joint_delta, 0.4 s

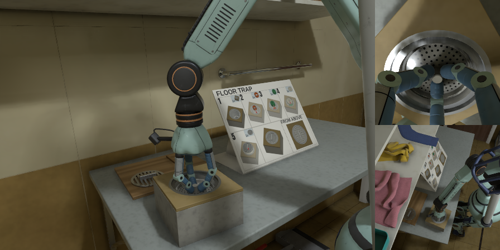R joints -47 16 121 -12 37 130, 254 293 84, -1 -1 -100, 27 -96 1, 11, tips 0 -13 146, 11 7 146, -13 7 147. Torso joints 240. Base. Camera -210 540 369, 86 -44 -25, -47 -88 -6

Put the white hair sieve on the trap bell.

R500498500501503499502t500498500i500500500m500500500 B500500500
